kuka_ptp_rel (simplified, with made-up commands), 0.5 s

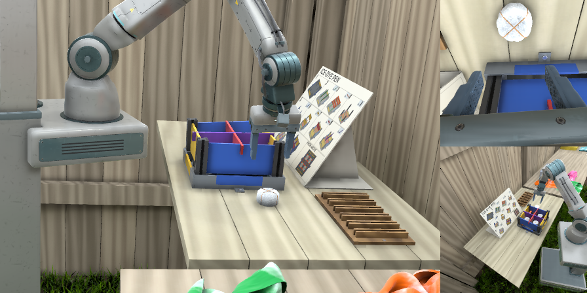R joints 32 43 -36 101 45 61 19, 372 -388 123, 16 25 -96, -94 35 -6, 72. Torso joints 544. Base. Camera -481 -1554 544, 50 82 -28, 86 -50 8

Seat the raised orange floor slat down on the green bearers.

PTP_REL {A1 -25.98, A2 -8.93, A3 -7.11, A4 11.01, A5 -9.41, A6 -11.78, A7 22.62}
GRIP(28.0)
